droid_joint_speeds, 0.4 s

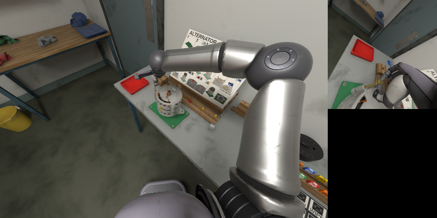R joints 128 20 51 93 -90 -49 68, 578 -10 207, 0 -1 -100, 100 8 0, 4, tips 15 27 90, 15 48 92, 6 38 53, -9 35 47. Torso joints 809. Base. Head -6 54. Camera 124 -8 612, 58 -6 -81, -10 -100 0

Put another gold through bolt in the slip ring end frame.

[-0.03, -0.02, -0.04, 0.02, -0.06, 0.05, 0.07, 1.00, 0.000, 0.000, 0.000, 0.000, 0.000, 0.000, 0.000, 0.000, 0.000, 0.000, 0.000, 0.000, 0.000, 0.000, 0.000, 0.000, 0.00, 0.00]
